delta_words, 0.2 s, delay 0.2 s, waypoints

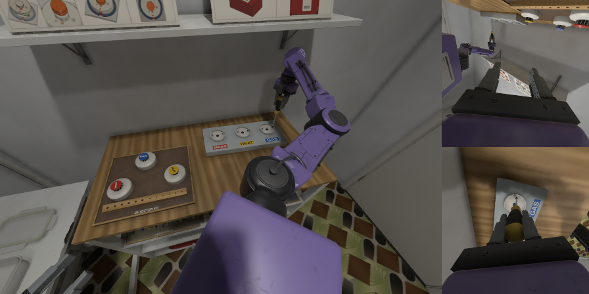R 304 431 668, 0 100 1, 55 1 -83, 30. L -344 452 11, 46 6 89, -89 1 46, 60. Base. Head -62 49. Camera 646, 0 75 66, 100 0 0

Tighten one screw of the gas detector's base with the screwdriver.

R right 2 down 3 near 2 tipnear 1 cw 51 close 10 L away 1 tipaway 0 B500500500
